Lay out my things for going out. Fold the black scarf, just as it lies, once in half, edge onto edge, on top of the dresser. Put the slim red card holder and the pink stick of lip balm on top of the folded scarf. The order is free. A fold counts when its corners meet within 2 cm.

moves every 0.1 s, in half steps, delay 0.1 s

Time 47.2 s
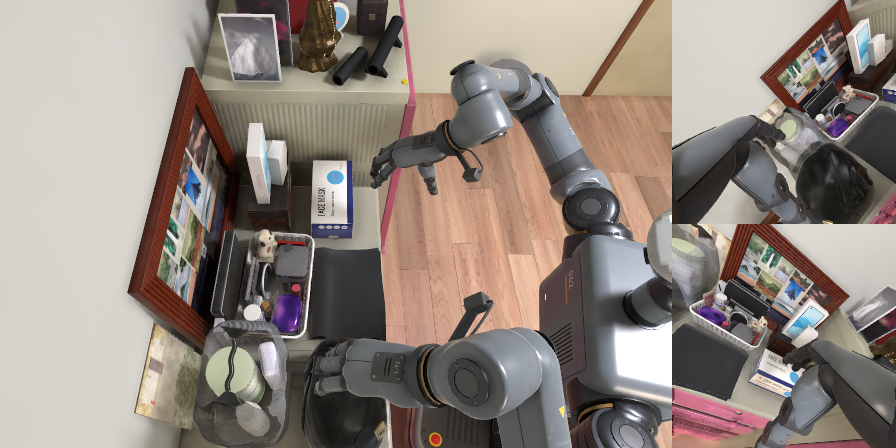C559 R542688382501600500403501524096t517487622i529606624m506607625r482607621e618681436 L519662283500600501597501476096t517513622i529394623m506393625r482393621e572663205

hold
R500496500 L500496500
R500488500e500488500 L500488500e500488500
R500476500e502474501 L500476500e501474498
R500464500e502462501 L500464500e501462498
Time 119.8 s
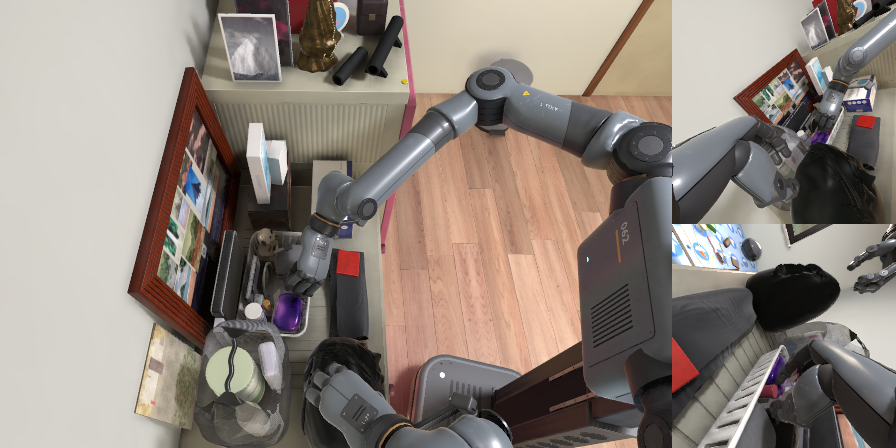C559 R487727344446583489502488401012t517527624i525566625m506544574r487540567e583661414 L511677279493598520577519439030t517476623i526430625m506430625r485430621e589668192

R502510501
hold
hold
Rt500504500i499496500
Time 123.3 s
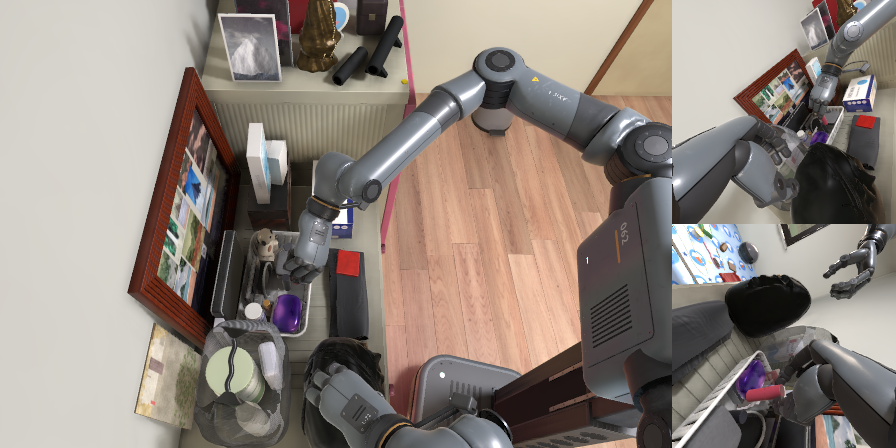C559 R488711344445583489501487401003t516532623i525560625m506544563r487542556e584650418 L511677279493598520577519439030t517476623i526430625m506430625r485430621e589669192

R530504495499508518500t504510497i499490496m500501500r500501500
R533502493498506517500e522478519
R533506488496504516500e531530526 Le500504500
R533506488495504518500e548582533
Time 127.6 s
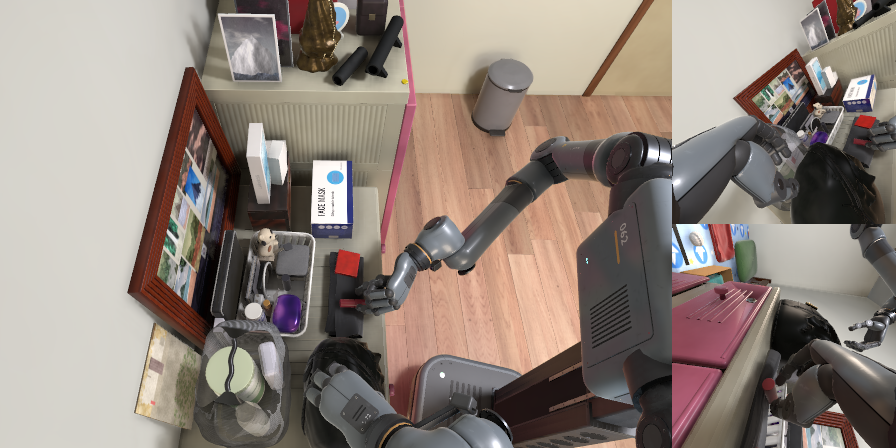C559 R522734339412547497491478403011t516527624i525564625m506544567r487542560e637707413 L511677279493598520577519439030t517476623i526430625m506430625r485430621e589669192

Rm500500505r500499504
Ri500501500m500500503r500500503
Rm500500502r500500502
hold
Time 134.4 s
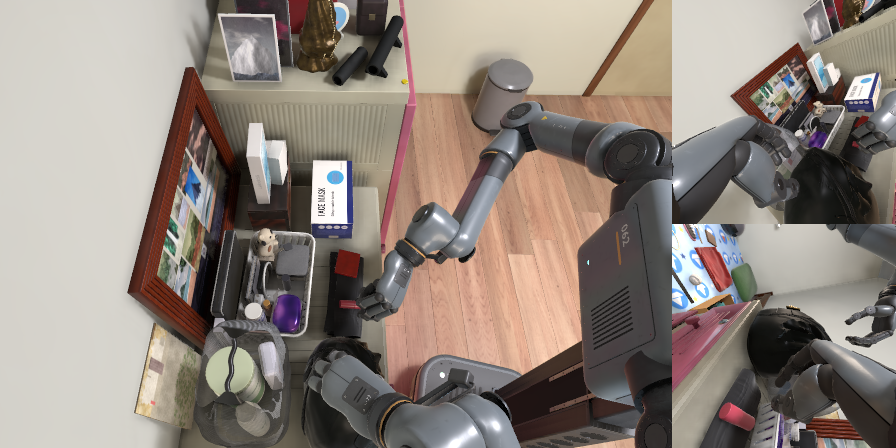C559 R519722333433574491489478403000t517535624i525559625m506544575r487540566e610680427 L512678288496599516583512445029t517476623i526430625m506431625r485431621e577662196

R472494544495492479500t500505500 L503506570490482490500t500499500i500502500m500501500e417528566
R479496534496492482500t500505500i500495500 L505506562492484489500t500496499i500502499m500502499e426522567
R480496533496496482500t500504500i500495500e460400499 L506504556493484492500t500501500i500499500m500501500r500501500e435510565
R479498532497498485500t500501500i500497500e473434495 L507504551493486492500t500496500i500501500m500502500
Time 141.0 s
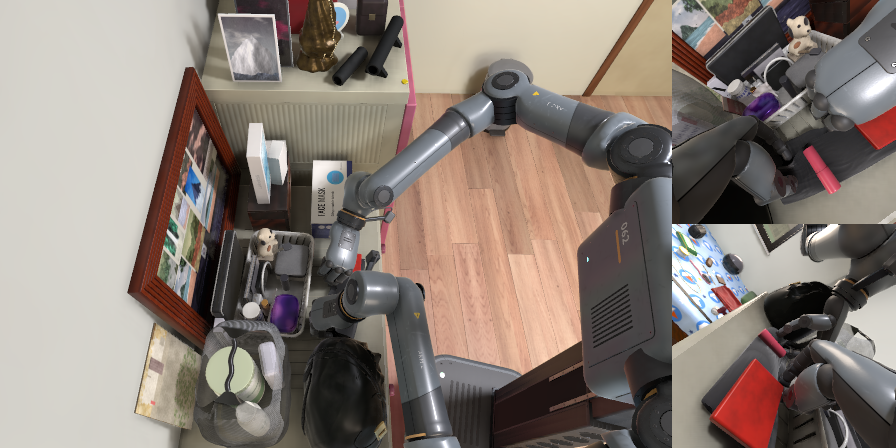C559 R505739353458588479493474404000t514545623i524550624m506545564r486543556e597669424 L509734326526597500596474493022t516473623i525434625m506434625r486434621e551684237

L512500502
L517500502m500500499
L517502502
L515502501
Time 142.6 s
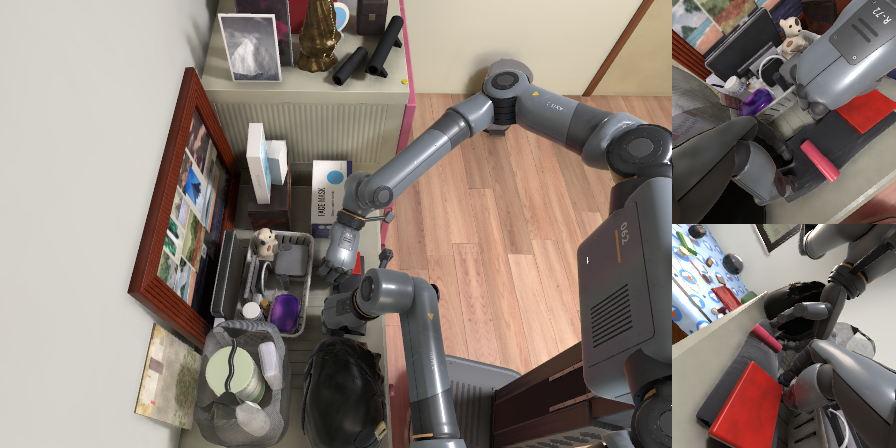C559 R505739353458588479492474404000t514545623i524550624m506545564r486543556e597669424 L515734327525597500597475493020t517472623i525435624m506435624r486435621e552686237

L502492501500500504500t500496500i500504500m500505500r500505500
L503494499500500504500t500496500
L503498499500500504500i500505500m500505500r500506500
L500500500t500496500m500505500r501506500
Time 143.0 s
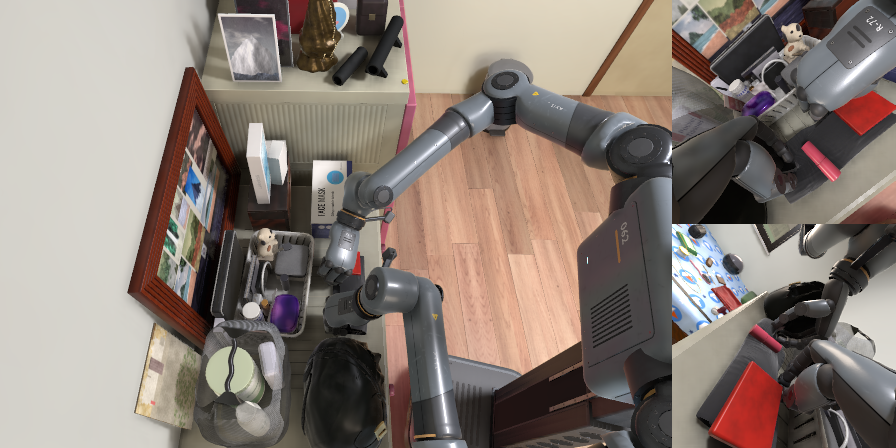C559 R505739353458588479493474404000t514545623i524550624m506545564r486543556e597669424 L515732327522598500597478493013t517468623i525439624m506439625r486440621e552686236

L497502501t500496500i500504500m500505500r501506500
Lt500496500i500505500m500505500r501506500
L497500501t500496500i500505500m500505500r501506500
Lt500496500i500505500m500505500r500505499
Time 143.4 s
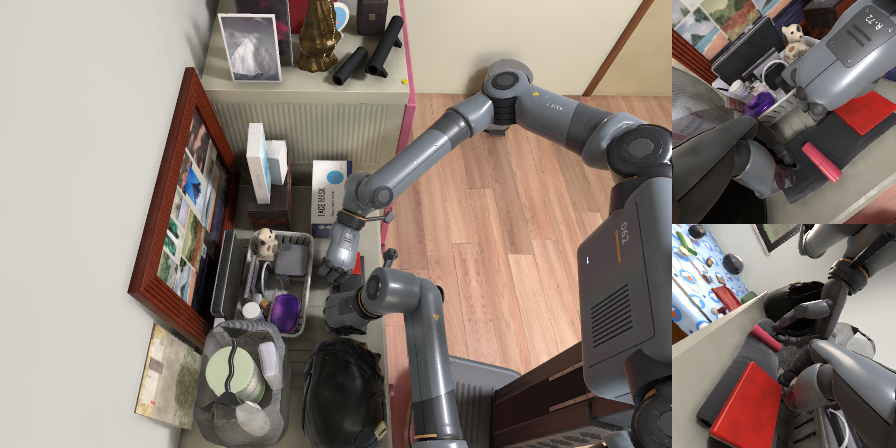C559 R505739353458588479493474404000t514545623i524550624m506545564r486543556e597669424 L515733327521598500598479493002t517463623i524444625m506446625r487448622e552686236

Lt500496500i499506500m500505500
Lt500495500i499506499m500505500
Lt500494500r500501500
Lt500495499i500503499m500502499
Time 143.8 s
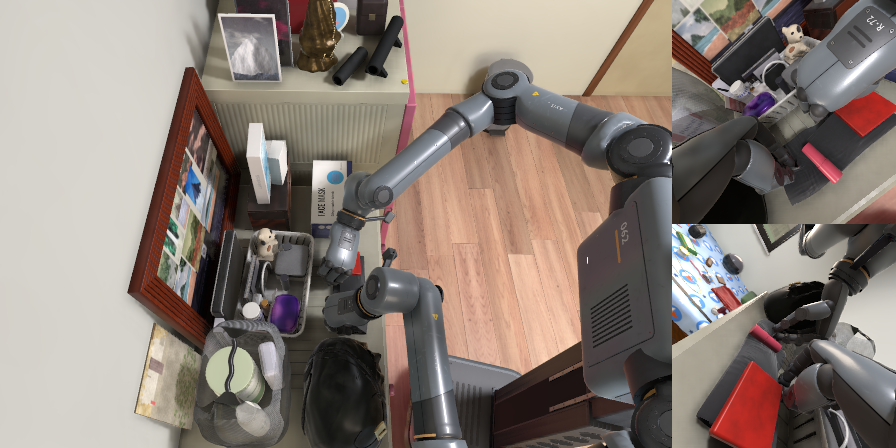C559 R505739353458588479493474404000t514545623i524550624m506545564r486543556e597669424 L515733327521598500598479493000t516462625i524448625m506450626r487452621e552686236

Lt501489497i499507498m500505498
Lt502483494i499511496m500507496
Lt503480492i499512495m500508496
hold
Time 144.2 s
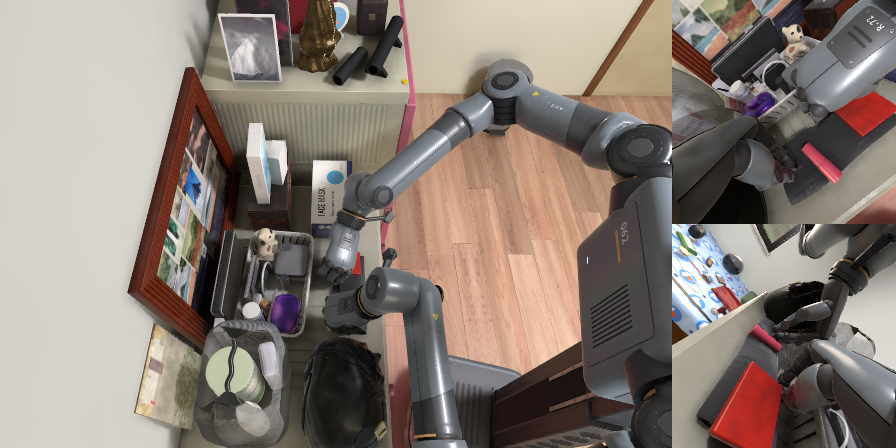C559 R505739353458588479493474404000t514545623i524550624m506545564r486543556e597669424 L515733327521598500598479493000t516461625i524450625m506451626r487453621e552686236

hold
hold
hold
L496500500
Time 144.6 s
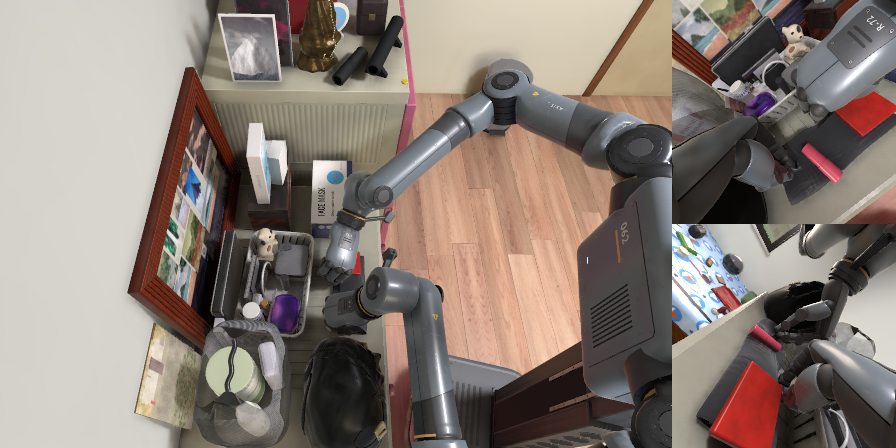C559 R505739353458588479493474404000t514545623i524550624m506545564r486543556e597669424 L515733327521598500598479493000t516459624i524450625m506451625r487453621e552686236

L492500498
L488500496
L487502495
L488502498
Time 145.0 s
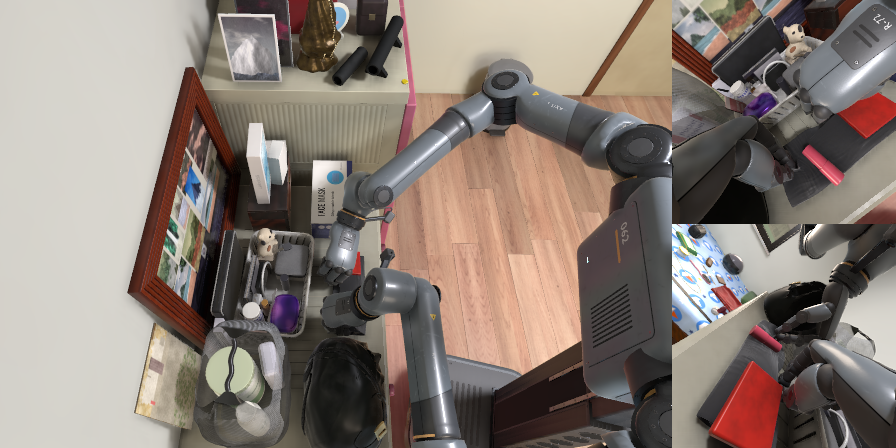C559 R505739353458588479493474404000t514545623i524550624m506545564r486543556e597669424 L513733327521598500598479493000t516459624i524450625m506451625r487453621e552685236

L488500498
L488500498
L488500496
L488500496
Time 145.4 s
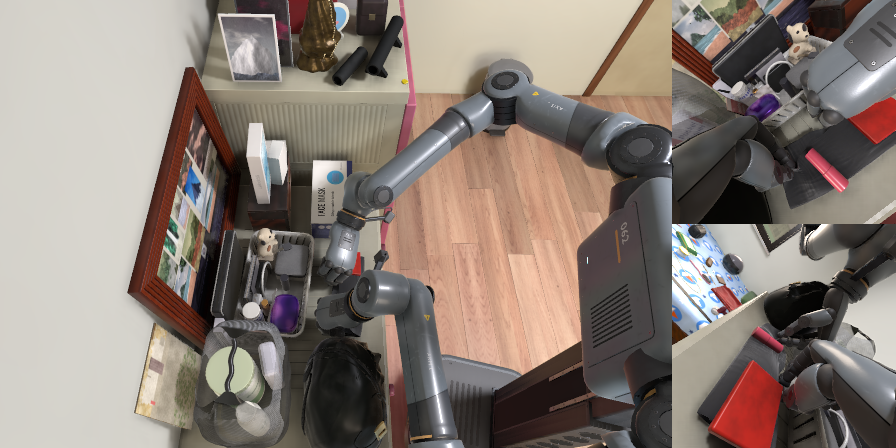C559 R505739353458588479492474404000t514545623i524550624m506545564r486543556e597669424 L510733326521598500598479493000t516459624i524450625m506451625r487453621e552685236

L488500496
L488502498
L489502499
hold
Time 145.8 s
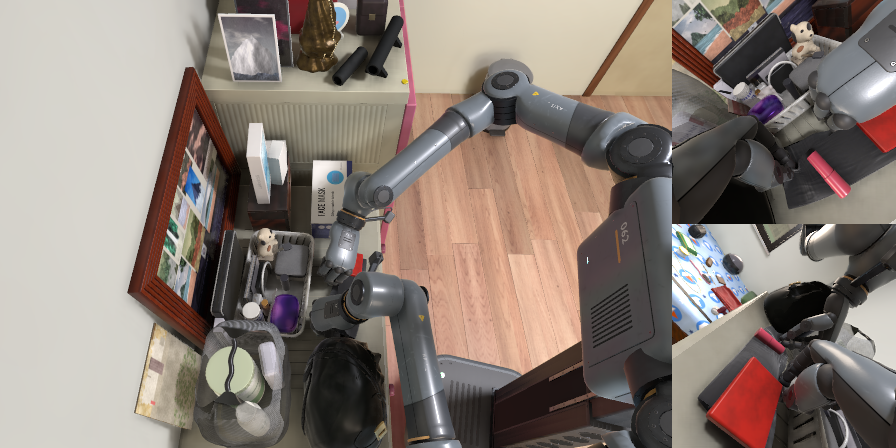C559 R505739353458588479492474404000t514545623i524550624m506545564r486543556e597669424 L508733326521598500598479493000t516459624i524450625m506451625r487453621e551685236

hold
hold
R500492500t504512495i499487494m500500501r500500501 L501500498
R498482499t504505498i500494497m500499505r500499504
R497476496503502499500t503494501i501504500m500498508r500498508
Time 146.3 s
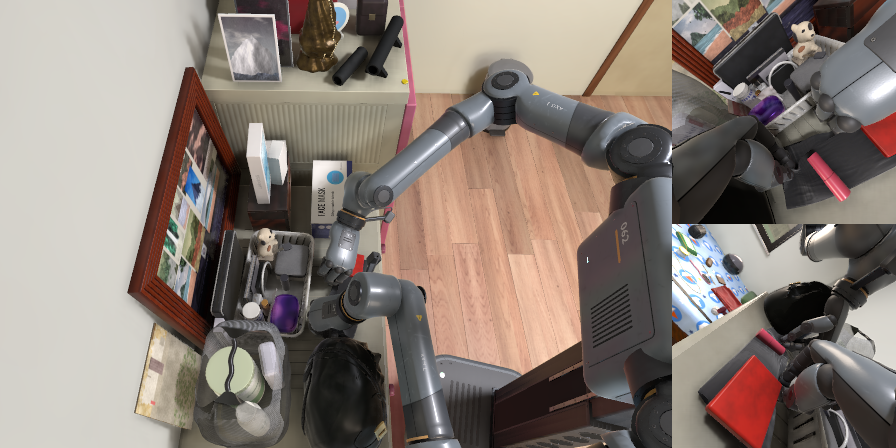C559 R505738353458588479492474404000t514544622i524550624m506545564r486543557e597668424 L507733325521598500598479493000t516459624i524450625m506451625r487453621e551685236

R499478493504506500500i500504501m500500506r500500507 L500500500
R499488488509516500500t502490501i501508501m500500506r500500506
R501496485512524499500t501496500i500503500m500500504r500499503e472420497
R503498486510522498500t500493500i501507500e480438496
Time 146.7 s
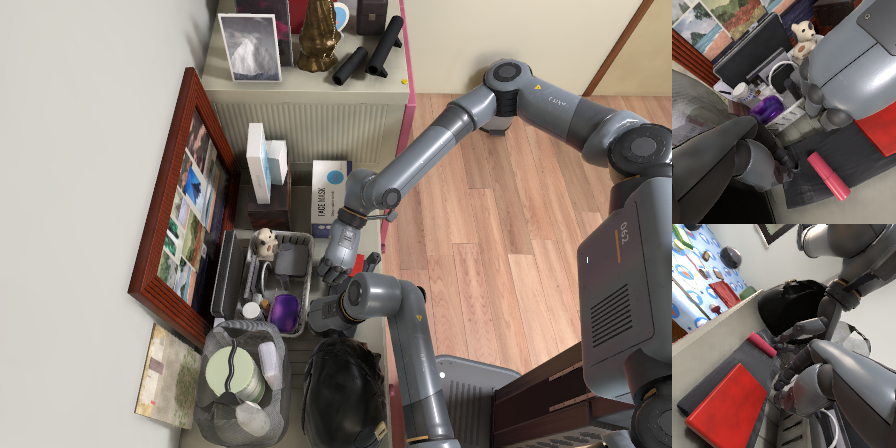C559 R504734351457589487484479404000t517536624i524557625m506544573r487542565e593657424 L507733326521598500598479493000t516459624i524450625m506451625r487453621e551685236

R504498484507516499500t500493500i501506500r500499501
R506500480505512498500t500494500
R503500486507514499500t500498500i500502500
R500498491508518502500t500497500i500503500
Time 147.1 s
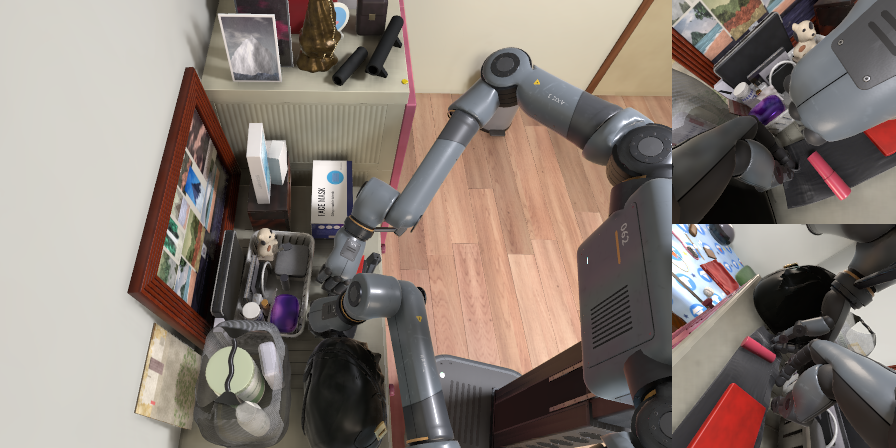C559 R505734348457590498473485405007t517530624i525563625m506543574r487540567e594661424 L507733325521598500598479493000t516459624i524450625m506451625r487453621e551685236

R500498491506516501500
R499498493504510500500
R497500496
R501508498
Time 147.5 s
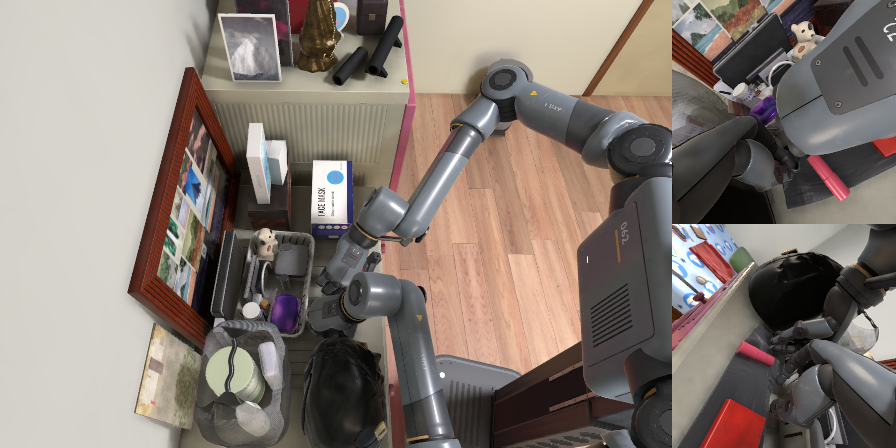C559 R505734347457590506464489407011t517527623i525565625m506543574r487540567e596667424 L507733325521598500598479493000t516459624i524450625m506451625r487453621e551685236

R502516501
R502520501
R502520501
R502518501
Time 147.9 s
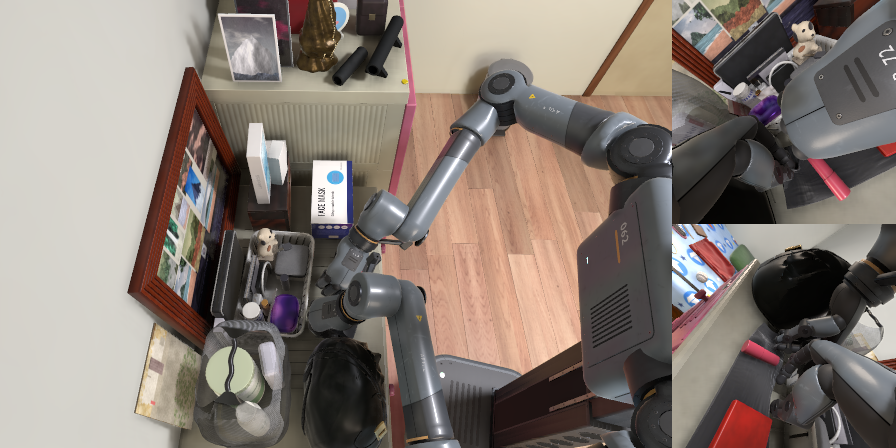C559 R505737347457590506464489407011t517527623i525565625m506543574r487540567e596670423 L507733326521598500598479493000t516459624i524450625m506451625r487453621e551685236

R501516498
R500512500
hold
R502510501500496500500
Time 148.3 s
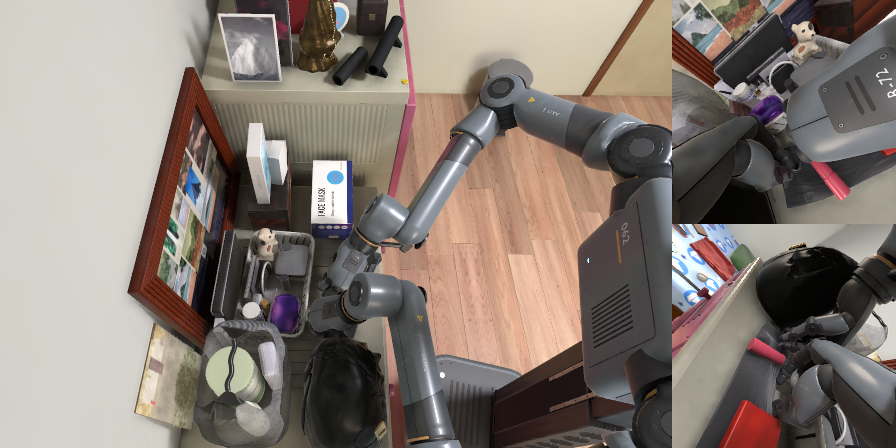C559 R505739346456590506464488407010t516527623i525565625m506543574r487540567e596671423 L508733325521598500598479493000t516459624i524450625m506451625r487453621e551685236

R502510501501490498500
R504510502501488498500
R504510502501488498500i500501500
R504510502501488498500t501500500
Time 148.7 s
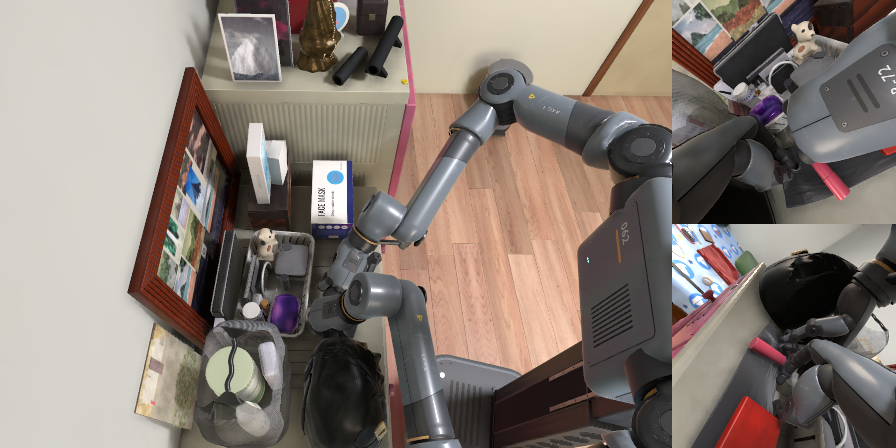C559 R506739346455589503471488405010t516527623i525565625m506543574r487540567e594666423 L507733325521598500598479493000t516459624i524450625m506451625r487453621e551685236

R505510503501486498500i500502501
R505510503501488498500e475454491
R503510504501490498500t501499501e476458489
Rt501499501
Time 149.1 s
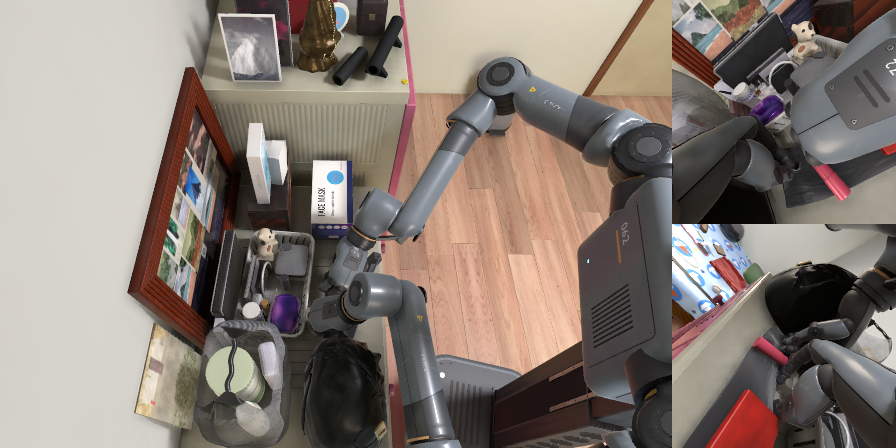C559 R506739346455589499479488403010t517528623i525566625m506543574r487540567e590657422 L507733326521598500598479493000t516459624i524450625m506451625r487453621e551684236

hold
hold
Rt501498500
hold
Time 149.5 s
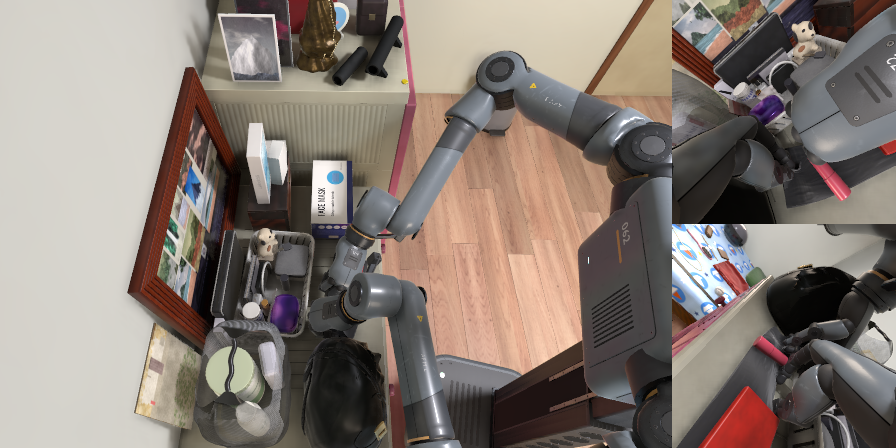C559 R506739346455589498481488403010t517528624i525566625m506543574r487540567e590656422 L507733325521598500598479493000t516459624i524450625m506451625r487453621e551685236

hold
hold
Ri500500499
Lt503481492i499512495
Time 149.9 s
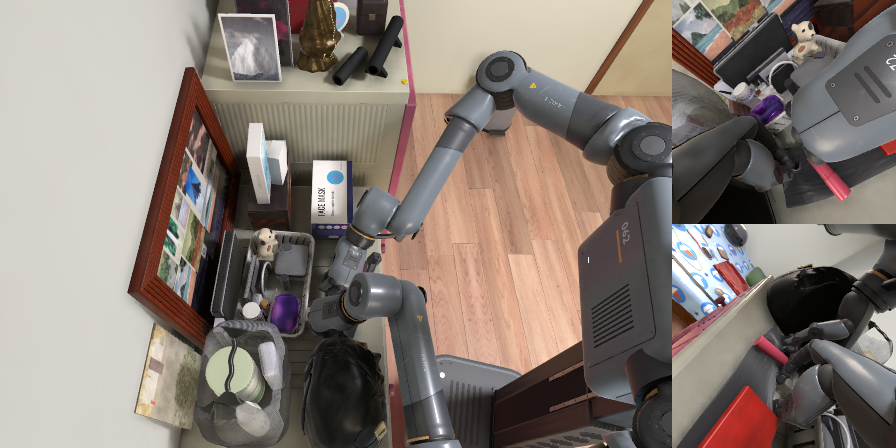C559 R506739346455589498481488403011t517528624i525566625m506543574r487540567e590656422 L507733325521598500598479493000t516459624i524450625m506451625r487453621e551685236

L496500503501502503500t503479492m500507496
L494500503500504504500i499513495
Rt500504499i500497499r500500499 L492500502500504504500
Rt500511497i499490497m500500497r500500497 L492500502502504505500
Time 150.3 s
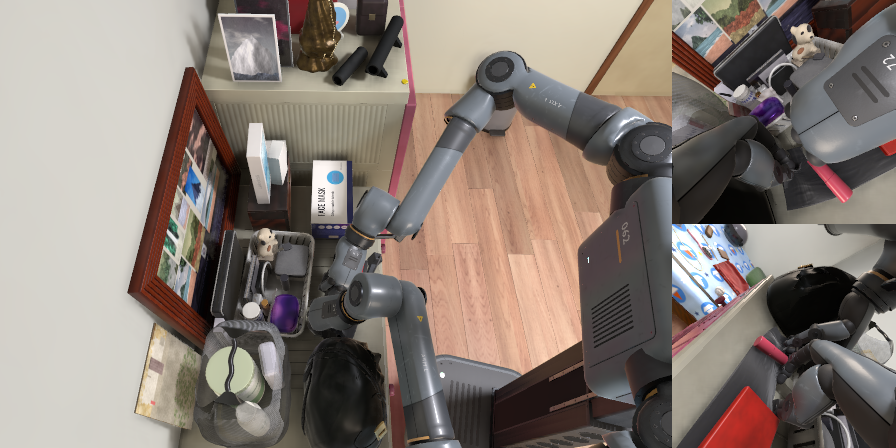C559 R506739346455589498481488403010t517528623i525566624m506543574r487540567e590656422 L506733326519598500598481491000t516459624i524450625m506452625r487453621e551684236

Rt502518495i499484495 L491500504502504505500
Rt502517495i499484495m500500497r500500497 L491502504500502504500
Rt501510497i499490497m500500497r500500497 L492500502500502504500
Rt499485504i501513505m500500503r500500503 L494500503500504504500
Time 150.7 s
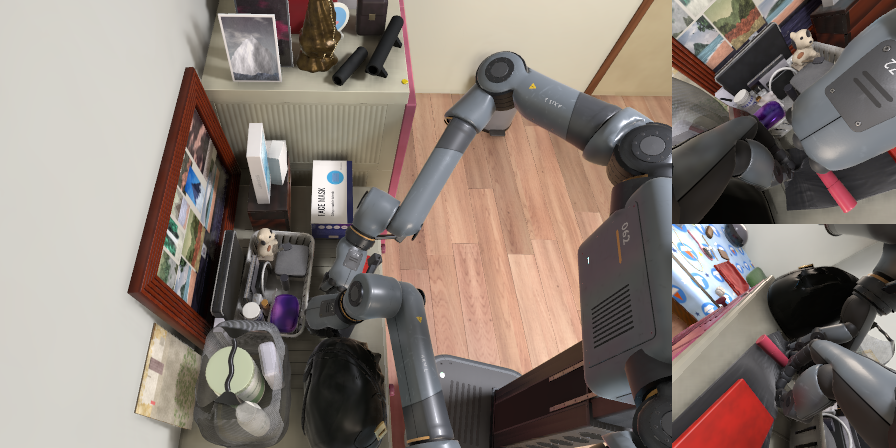C559 R506739346456590498481488403000t518543620i524554621m506544571r487540563e590657422 L505733326515599500598485489000t516459624i524451625m506452625r487453621e551684236

Ri501515505m500500504 L496502503501502503500
Ri501517504
Ri501514503
Ri501511502
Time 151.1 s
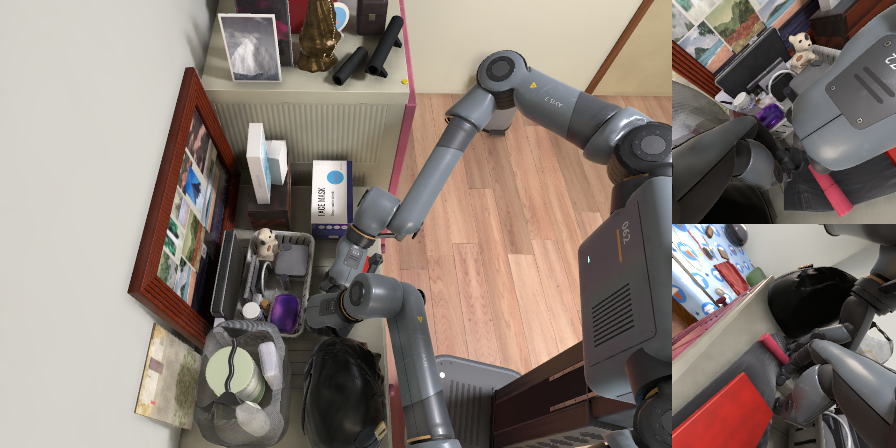C559 R506739347455589498480488403010t517528624i525566625m506544575r487540567e590656422 L504733327514599500598486488000t515459624i524451625m506452625r487453621e551684236

Ri501509502
R501508498
Ri501506501 L496502498
Ri500504501 L495502497
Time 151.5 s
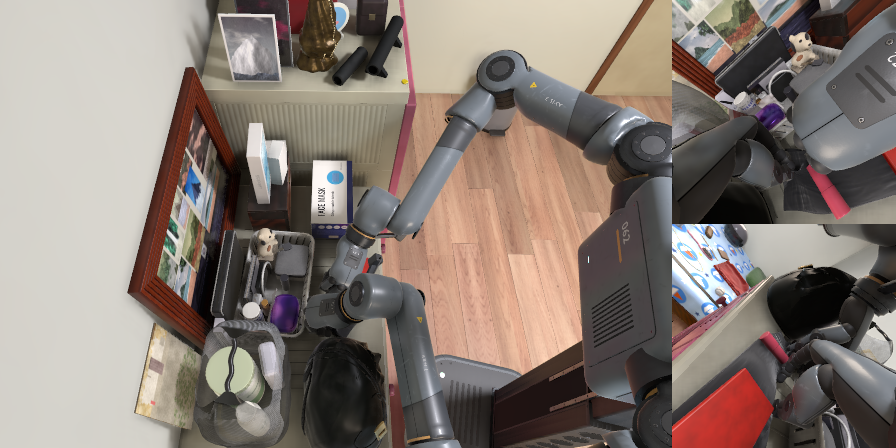C559 R506739347455589498481488403013t517527624i526569626m506544575r487540567e590656422 L504733327514599500598486488000t515459624i524451625m506452625r487453621e551684236

Ri500503500
Ri500502500
Ri500502500
Ri500501500
Ri500501500
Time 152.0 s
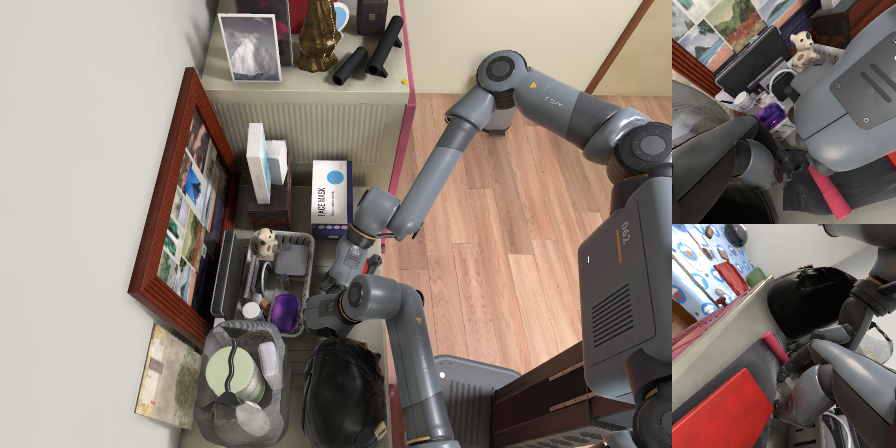C559 R506739347455589498481488403012t517527624i525568625m506544575r487540567e590656422 L504733326514599500598486488000t515459624i524451625m506452625r487453621e551684236

Ri500501500
Ri500500501
R501508498501496498500i500499500 L500504500
R498506499501494498500 L498508499501500503500
R497506501502490496500i500499500e475464482 L498512499500500504500e499500497
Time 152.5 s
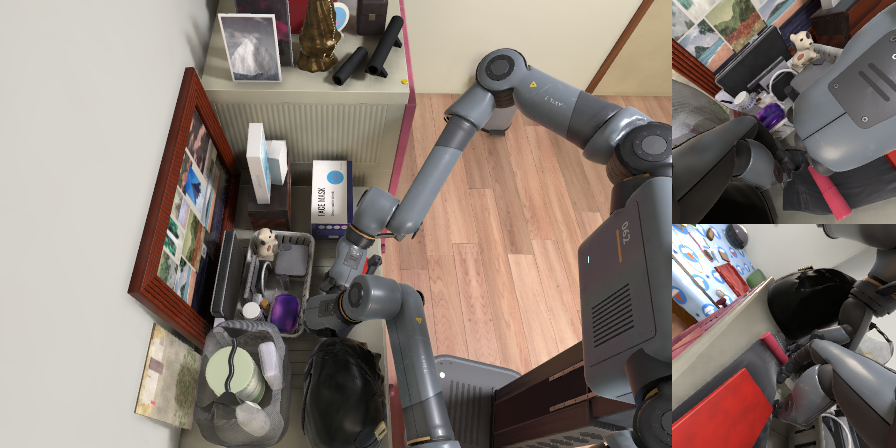C559 R506739346455589497482488402012t517527624i525567625m506544575r487540567e589655421 L504734326514599500598486488000t515459624i524451625m506452625r487453621e552684236

R497506501504486497500e475460482 L498514499500500504500
R496504500503482499500 L500514500501498503500
R496504500503476499500 L500514500499496502500
R496504503501472498500 L504512500497492501500
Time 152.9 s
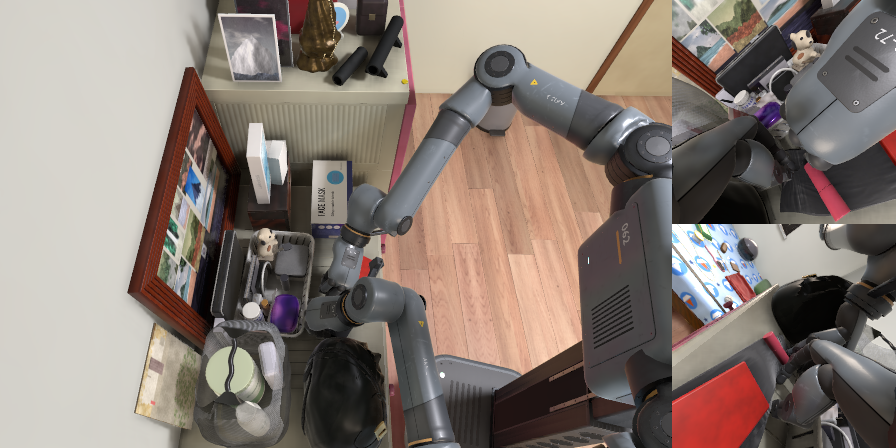C559 R505739346456590492495489401011t517527624i525565625m506544575r487540567e587654420 L504735326510599500599490489000t515459624i524451625m506452625r487453621e552685236

R495504502501470498500 L509512500497488501500
R493504501500472500500 L509512500498488499500
R494504499500472500500i500499500 L510510498498490499500
R496504498501474498500 L512510499498490499500
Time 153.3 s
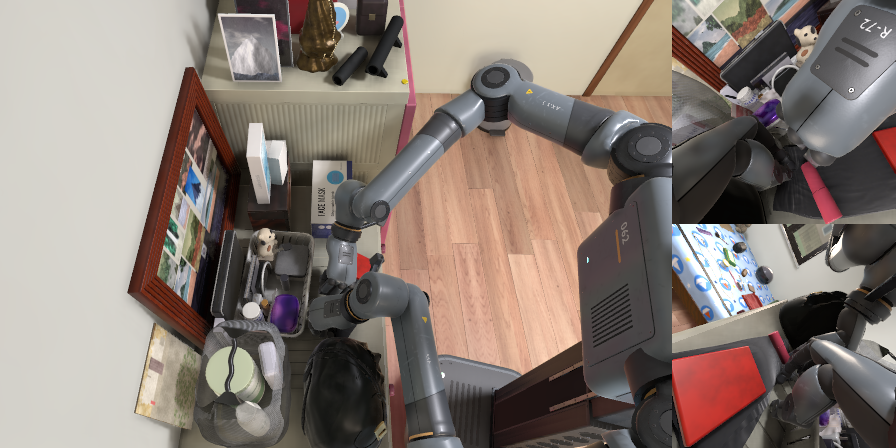C559 R504739346459590483516488402011t517527624i525566625m506544575r487540567e587663418 L505735326510600500600490497000t515458624i524451625m506452625r487453621e552686238

R497504501501478498500 L515510501498490499500
R497504501500486500500 L514510503499492497500
L514510503499492497500
R499504502i500501499 L514508503498492499500
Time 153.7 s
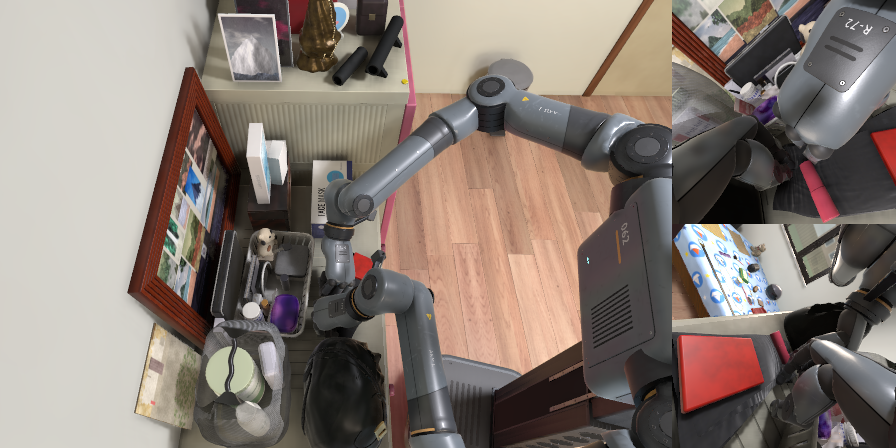C559 R504739345461590478526488404011t517527624i525565625m506544575r487540567e586666416 L507736327510600500599490503000t515458624i524450625m506452625r487453621e552687239

L512508502498494499500
L508510502
hold
Ri500501501
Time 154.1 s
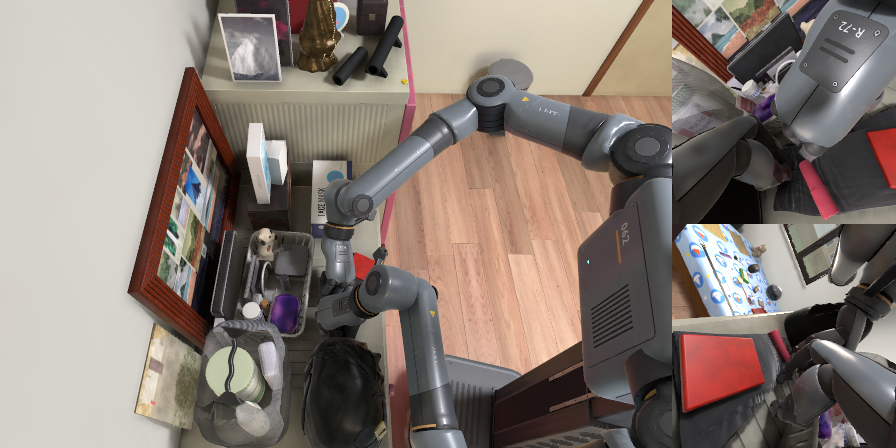C559 R504739345461590478526488404011t517527624i525565624m506544575r487540567e586666416 L509736327510600500599490507000t515458624i524450625m506452625r487453621e552688240

hold
hold
R497492505 L502508501502500501500
R497480510e499480506 L500508500500502504500t503484494i499510496m500505497r500499500
R496470512e501478507 L499508497499504506500t502496498i500498500m500497499r499494500
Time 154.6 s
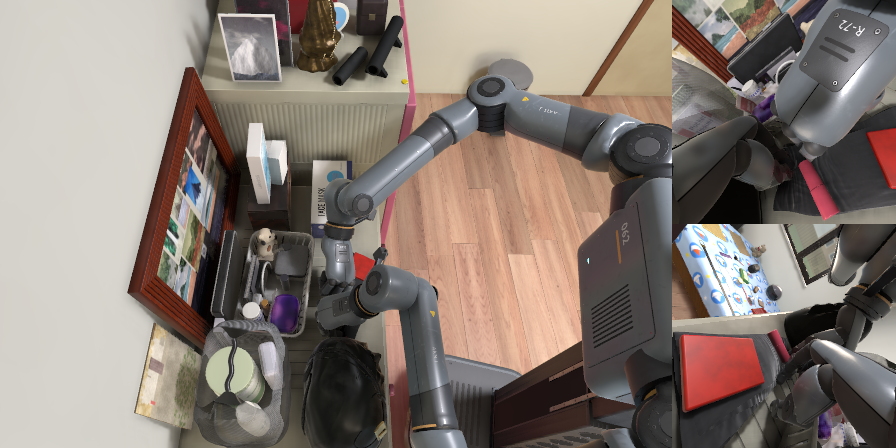C559 R504738346461590478526488404011t517527624i525566625m506544575r487540567e586666416 L509736327509600500599491507000t515458624i524450625m506452625r487453621e552688240

R498468512500502500500t500501500i500499500 L497506496501504507500t502499500r500495500
R506476510499512502500 L497506496501504507500t501506500i501492500m500491500r499491500
R513484505498524504500t500502500i500498500 L496506495500506509500t501503500i500496500m500495500r500497500
R521494500498532504500t500505499i499495499 L496506495500508513500t502509500i501490499m500491500r499493500
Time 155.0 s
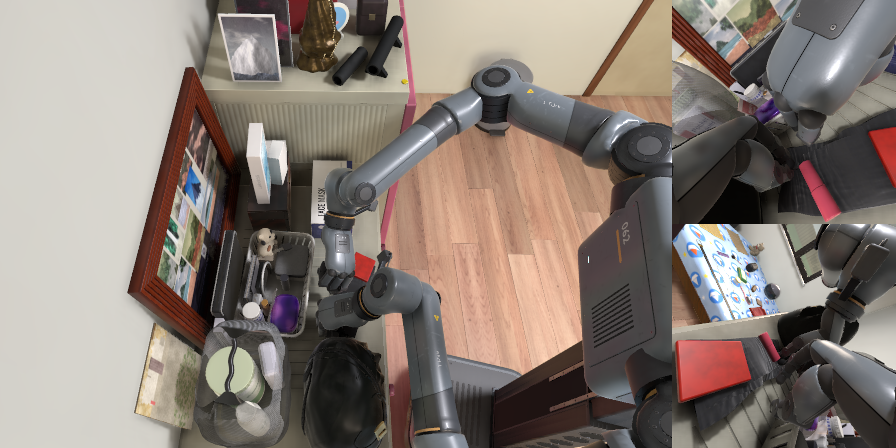C559 R505732348459589481521488403010t517528624i525565625m506544575r487540567e589660421 L508736327503600500600497503000t516460623i524446625m506446624r487445621e553688238

R522498498497534505500t500502500i500498500 L496504498499512518500t502506500i501493499m500494500r500498500
R520500497497528505500t500506498i499494498m500500499r500500499e516450517 L498504499499512518500t501512500i501487499m500489500r499493500
R513502500498524504500t500499500i500501500m500500501r500500501e503448506 L497504501499512518500t501511500i501494501m500491500
R511502501498524504500r500500501e501454503 L497504501499512518500t500511500i500498501m500496500
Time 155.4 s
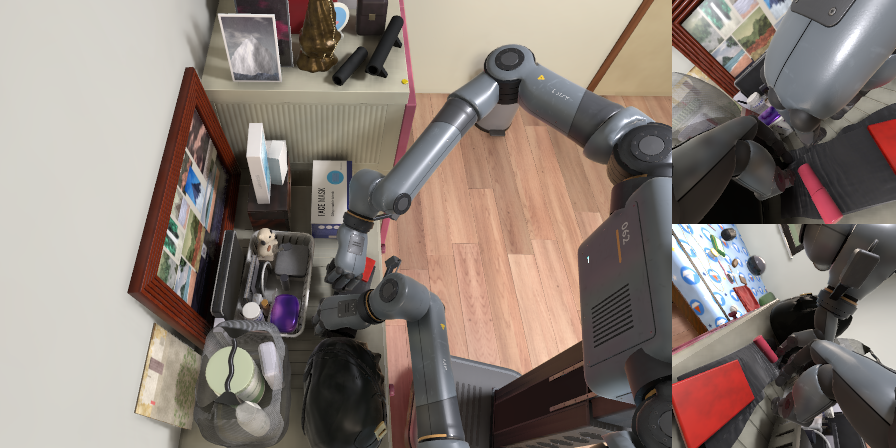C559 R509731349453588489499487401003t517533623i525560624m506544574r487540566e593650425 L507735327490600499599510495014t517467623i525436623m506436624r486440621e554688235

R514500496496518503500t500499500i500500501m500500501r500500501e510488507 L499504502500512516500t500510500i500501501r500497500
R518500492495514502500t501510498i499490497m500500498r500500498e524526515 L504504502499510515500t500508501e500496491
R516502495497516501500t500504500i500496499m500500499r500500499e533556518 L504504500497510514500m500501500
R514500494498516504500t501512497i499489496m500500497r500500497e540564519 L504504502497508514500m500501501
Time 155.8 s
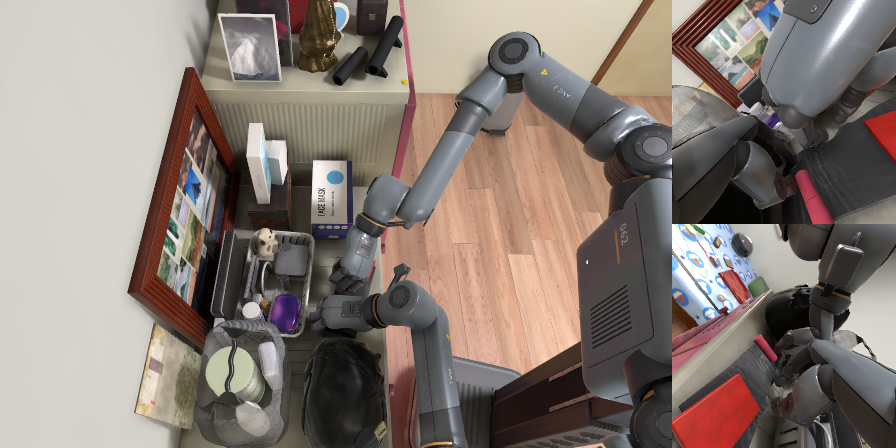C559 R511731348451587494487486402002t517533622i525559624m506544575r487540567e595650426 L506735327480598500597520488021t518473622i525435624m506434624r486436621e554687234

R512500499497518505500t499495501i500505502m500500501r500500501e544576515 L504504502499508515500t499503501i500501500m500499500r500503500
R515502497497526505500 L506504501498512521500t499503501i500499500m500500501r500502500
R514504499497528505500t499493502 L506504501495516527500t500499501i500499500r500499500
R510512498498520504500i500503501 L506504501495514527500t500501501i500501500m500501500r500499500
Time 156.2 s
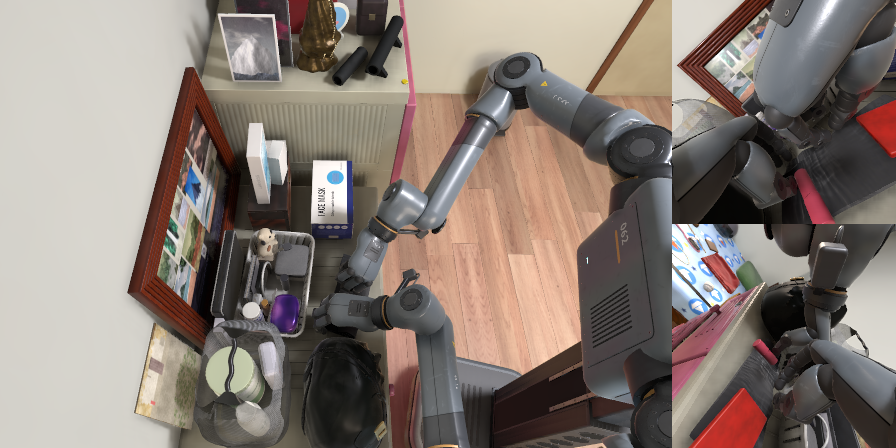C559 R515732347448586501470483406001t517534623i525559624m506543575r487540567e607671429 L506734328465594500592534479022t517473622i525435625m506434625r486437621e554687232

R504518497 L504506500497512523500t500494499i499506499m500503499r500504500
R499524497 Lt500500501i500500501m500500499r500499500
R497526496 Lt500501501i500498500m500499500r500499500
R499524497 L498504499m500499500r500496500
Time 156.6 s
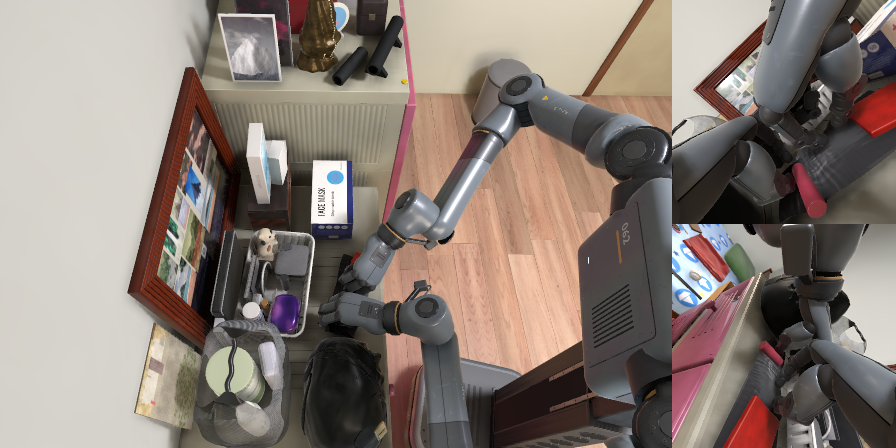C559 R516735347447585504465483408004t516532623i525561625m506544575r487540567e609676428 L507734328453588500585545473015t517469622i525438624m506436624r486438621e555687231

R499520497500498500500
R496516500500490500500 Lt500504501
R489512503500484500500t502500500
R484512505501482498500 Lt500505501
